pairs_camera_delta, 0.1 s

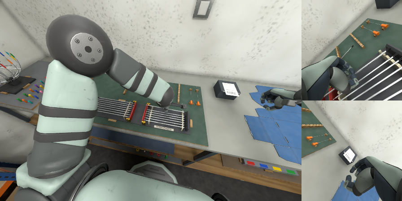R 480 21 430, 0 61 79, 22 -77 60, 3, tips 15 28 91, 15 50 91, 5 36 62, -8 34 55. L 90 49 580, 11 72 69, -8 70 -71, 0, tips 14 -33 91, 16 -45 92, 6 -37 60, -8 -34 53. Base. Head 12 52. Camera 557, 0 -62 -79

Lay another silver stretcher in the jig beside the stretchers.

R: position x=+0 y=+0 z=+0 grip=-1 thumb thumb_x=+0 thumb_y=+0 thumb_z=+0 index index_x=+0 index_y=+0 index_z=+0 middle middle_x=+0 middle_y=+0 middle_z=+0 ring ring_x=+0 ring_y=+0 ring_z=+0 | L: position x=+4 y=+6 z=+8 rotation rx=-0.5 ry=+1.1 rz=-0.9 thumb thumb_x=+0 thumb_y=-2 thumb_z=-1 index index_x=+0 index_y=+2 index_z=-1 middle middle_x=+0 middle_y=+0 middle_z=+0 ring ring_x=+0 ring_y=+0 ring_z=+0
